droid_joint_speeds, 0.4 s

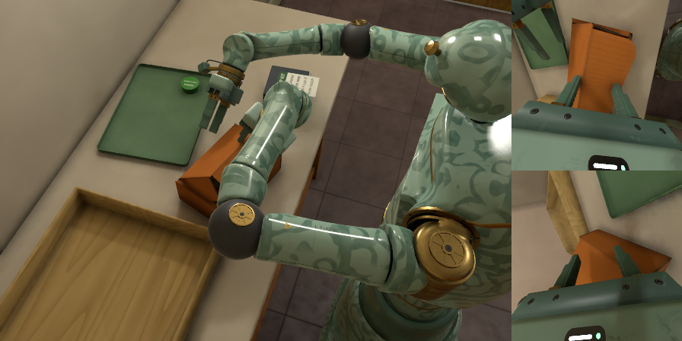R joints 80 20 -74 54 -78 71 -1, 624 -19 118, 4 83 -56, -1 -56 -83, 62. L joints 108 25 -95 114 -133 96 -40, 474 41 180, 37 -8 -92, -91 19 -38, 58. Torso joints 321. Base. Camera 180 672 1071, 24 -53 -82, -91 -42 0

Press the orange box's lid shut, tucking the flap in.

[-0.07, -0.12, -0.02, -0.02, -0.03, -0.14, 0.11, 0.43, -0.05, -0.02, -0.03, -0.12, -0.01, -0.07, -0.08, 0.44, 0.000, 0.000, 0.000, 0.000]
